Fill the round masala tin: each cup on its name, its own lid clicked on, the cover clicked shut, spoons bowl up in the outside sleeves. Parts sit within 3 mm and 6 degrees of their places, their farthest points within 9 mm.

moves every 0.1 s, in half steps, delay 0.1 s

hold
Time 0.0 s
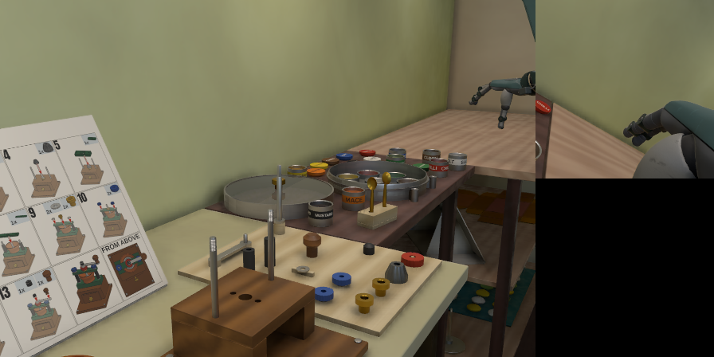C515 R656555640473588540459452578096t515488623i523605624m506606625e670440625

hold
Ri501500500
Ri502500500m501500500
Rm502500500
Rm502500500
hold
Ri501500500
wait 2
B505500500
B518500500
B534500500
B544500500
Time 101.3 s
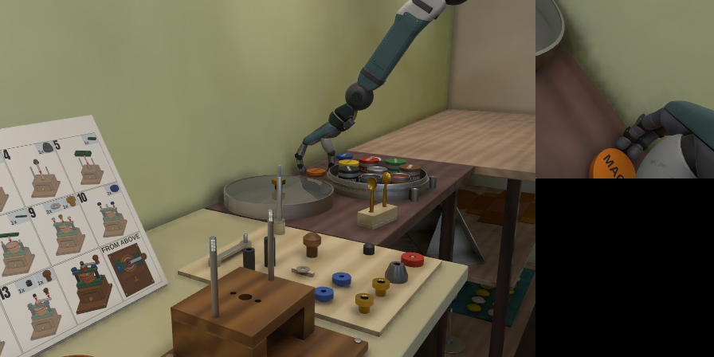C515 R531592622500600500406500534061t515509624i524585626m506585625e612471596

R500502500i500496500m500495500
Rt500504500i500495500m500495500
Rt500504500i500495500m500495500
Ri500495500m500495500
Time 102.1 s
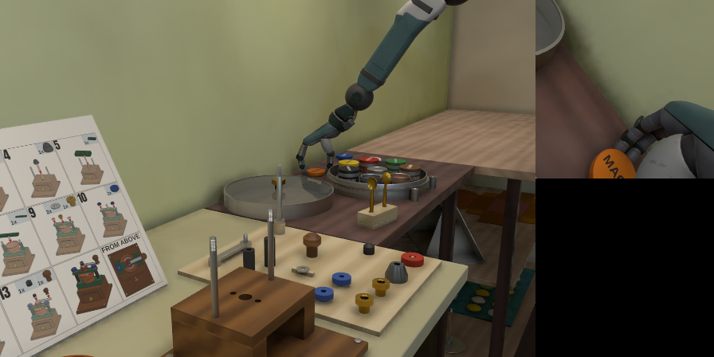C515 R531592622500600500406500534048t515514625i524577626m507577626e612471596

R504470497t502525495i499487498m499487497
R510448489500500500500
R519434478500498500500
R535434461500496500500
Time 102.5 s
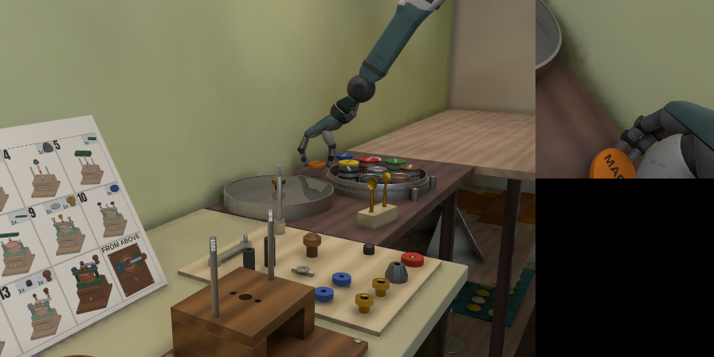C515 R533585621500600500406500534046t516516625i524577625m506576625e612465596

R550446447498494499500
R562466432498492499500
R568480424498492499500
R573492420499490497500
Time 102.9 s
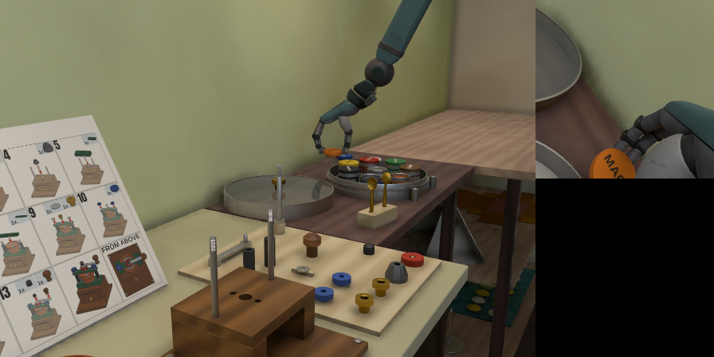C515 R544575609500600500404499530046t516516625i524577625m506576626e615448592

R573496420501488498500
R573498420500488500500
R573498418498488499500
R573500418499488497500
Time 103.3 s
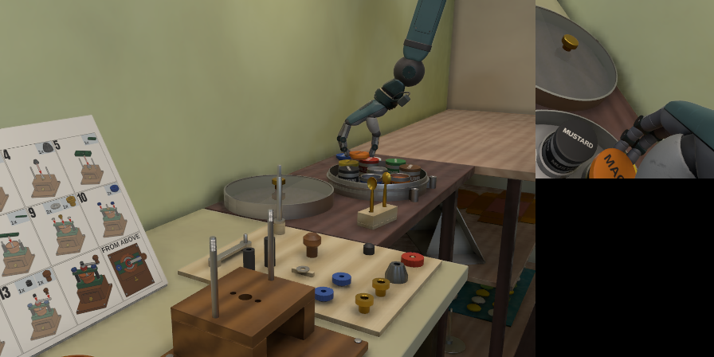C515 R559574593499600500402499522046t516516625i524577625m506576626e617439585

R573502420499486497500
R568508424500486500500
R559512433500486500500
R542518450500490500500
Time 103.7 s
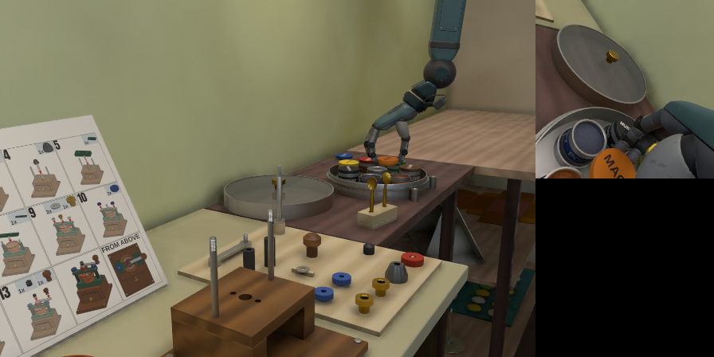C515 R574574578500600500401500512046t516516625i524577625m506576626e617435577

R525520468498494499500
R512514484
R503506495
hold
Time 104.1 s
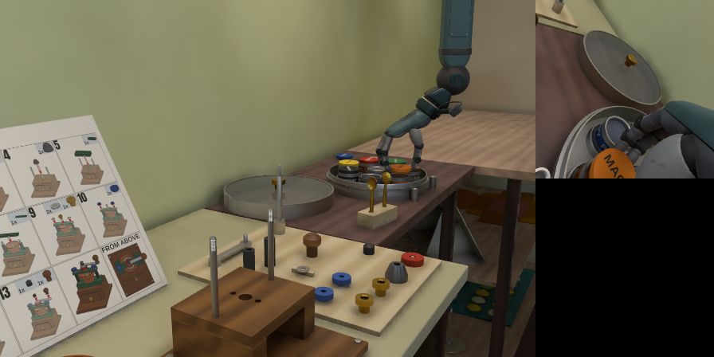C515 R579578573500600500400500509046t516516625i524577625m506576626e616437573

hold
R498506499t502530492i498485497m500485495
R497514501t503540487i497479495m500480493
R497516501t503541486i497478495
R499516502t503542485i498477494m500478492
